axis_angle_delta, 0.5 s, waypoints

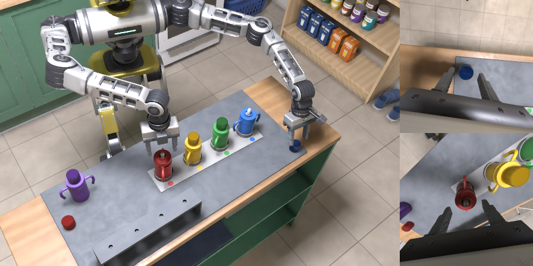R 519 12 161, 7 1 -100, 9 100 2, 70. L 556 509 68, 24 4 -97, 15 -99 0, 54. Base. Camera 1234 -151 1185, -57 23 -79, 33 94 4

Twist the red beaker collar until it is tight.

right position: 0.0 0.1 -1.0; rotation: -0.05 0.08 1.00 42.0
left position: 0.0 0.0 0.0; rotation: 0.24 0.39 -0.89 0.1
base: 0.0 0.0 0.0
